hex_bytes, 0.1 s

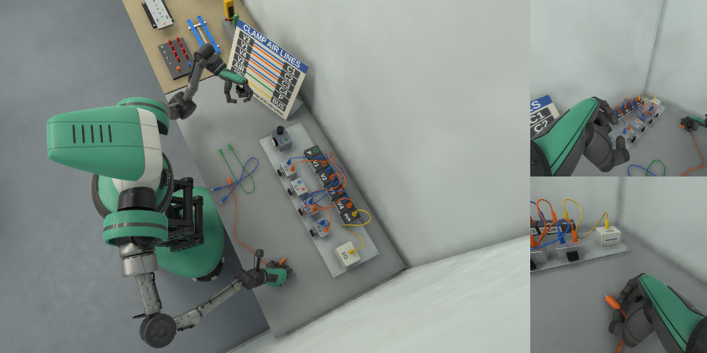R 68 1429 176, 16 86 48, 95 0 -33, 3, tips 18 33 106, 19 59 108, 6 44 74, -10 40 66, -21 39 59. L -90 1101 729, 15 71 -69, -98 20 0, 12, tips 17 -28 106, 17 -67 108, 7 -44 74, -10 -40 66, -21 -39 59. Base. Camera 1425, 0 93 37, 100 0 0

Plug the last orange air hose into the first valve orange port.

800800800800800800FF380682D7E58067DC7E6800800800800800800800800800800800800800800800DF4800800800800800800800800800800800800800800800800800800
